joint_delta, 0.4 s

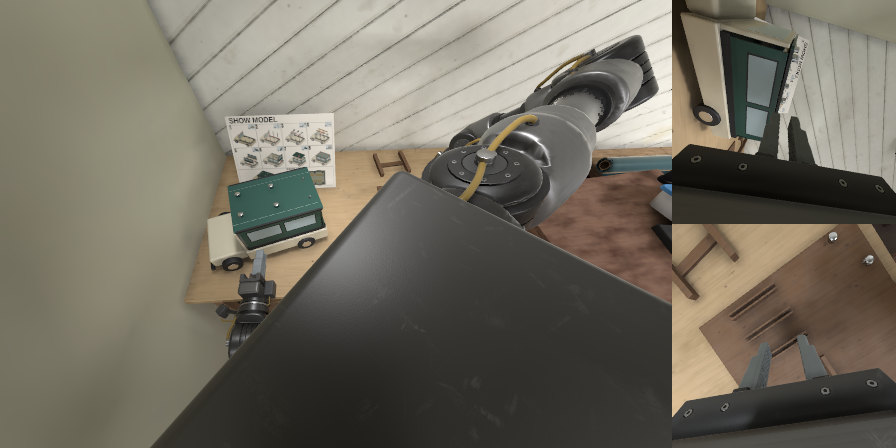R joints 74 105 -129 102 -26 -24 -30, 165 -724 131, 12 -33 -93, -94 -35 1, 36. L joints 12 11 -74 102 25 -15 -78, 413 -136 216, 67 -74 -7, 6 -3 100, 13. Torso joints 926. Base. Head -52 57. Camera 92 -55 788, 33 -42 -84, -79 -62 0

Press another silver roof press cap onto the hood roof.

R293429471314721660561500 B500500500 E500500
